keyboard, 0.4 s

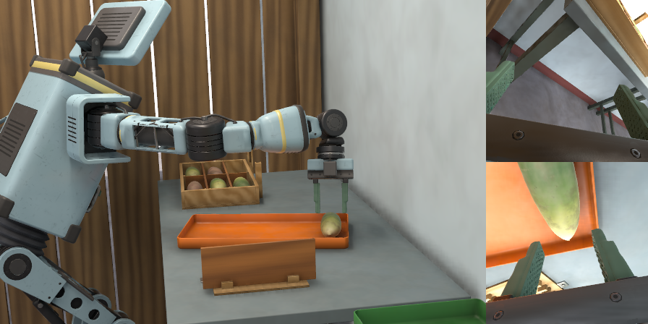R 194 501 1741, -4 96 -28, 99 0 -14, 54. L -536 591 2451, 96 27 -10, 7 -56 -83, 110. Base. Camera 585, -1 21 98, 100 5 0

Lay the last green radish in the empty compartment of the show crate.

R> a1 f13
